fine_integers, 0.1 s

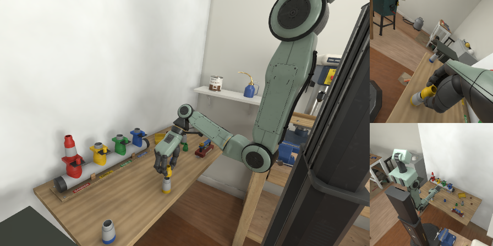R 409 25 119, -1 -1 -100, 28 96 -1, 25, tips 19 33 148, 31 78 151, 7 76 149, -13 52 67. Base. Camera 120 588 610, 35 -85 -38, -90 -41 10
40854,2466,11880,-4373,-31071,150,2468,1917,3321,14839,3065,7800,15051,740,7597,14947,-1349,5192,6710,0,0,0

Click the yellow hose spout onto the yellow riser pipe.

40828,2674,11572,-4317,-31089,46,973,2217,5621,14239,2887,6273,14600,740,6697,14647,-1347,5195,6702,0,1,0
